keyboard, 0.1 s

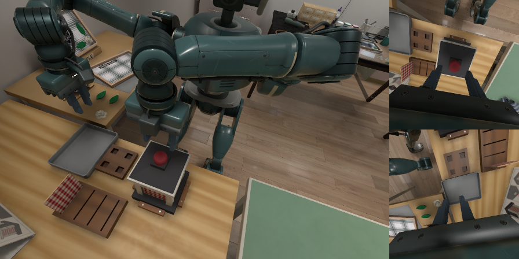R -276 381 366, 0 100 0, -32 0 -95, 26. L -42 346 238, 0 100 0, 95 1 -31, 56. Base. Camera 610, 9 78 62, 99 -11 0

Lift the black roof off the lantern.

L> f14 s5
